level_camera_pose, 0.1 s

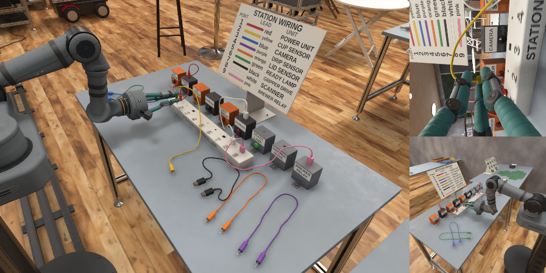R -116 584 996, 82 12 56, 29 75 -59, 17. Base. Camera 694, 0 62 78, 100 0 0
R471646499582512556529575441017 B500500500

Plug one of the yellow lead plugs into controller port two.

R476650506582514556528575440000
